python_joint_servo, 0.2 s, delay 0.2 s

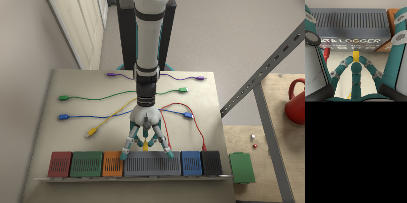R joints 15 63 115 -5 -42 144, 608 -128 64, 69 -12 -72, -67 -48 -56, 91, tips 0 -125 123, 111 -36 129, 10 10 146, 13 -17 93, -13 -6 146. Torso joints 897. Base. Camera 768 -174 756, -41 13 -90, 19 98 6
arm.servo_j([0.259, 1.106, 2.000, -0.092, -0.737, 2.520])
arm.gripper.move(0.091)
arm.move_thumb(0.000, -0.125, 0.123)
arm.move_index(0.111, -0.036, 0.129)
arm.move_middle(0.010, 0.010, 0.146)
arm.move_ring(0.013, -0.017, 0.093)
arm.move_little(-0.013, -0.006, 0.146)
torso.move(0.897)
base.move(0.000, 0.000, 0.000)

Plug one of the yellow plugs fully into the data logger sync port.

arm.servo_j([0.257, 1.106, 1.970, -0.093, -0.709, 2.524])
arm.gripper.move(0.076)
arm.move_thumb(0.000, -0.124, 0.122)
arm.move_index(0.111, -0.036, 0.130)
arm.move_middle(-0.001, 0.001, 0.137)
arm.move_little(-0.001, 0.001, 0.138)
